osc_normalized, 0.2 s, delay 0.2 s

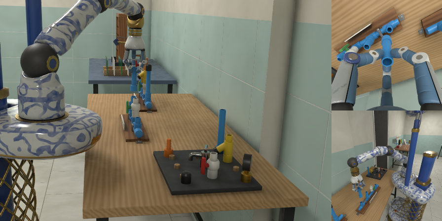R 128 596 990, -1 -1 -100, 54 84 -1, 15, tips 0 -15 144, 14 8 144, -13 8 144. Base. Camera 788 -1055 1259, -29 93 -25, 95 30 3

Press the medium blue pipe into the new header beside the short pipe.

[-0.005, 0.002, -0.005, -0.002, 0.005, 0.000, 0.79, 0.000, 0.000, 0.000, 0.000, 0.000, 0.000, 0.000, 0.000, 0.000, 0.000, 0.000, 0.000]
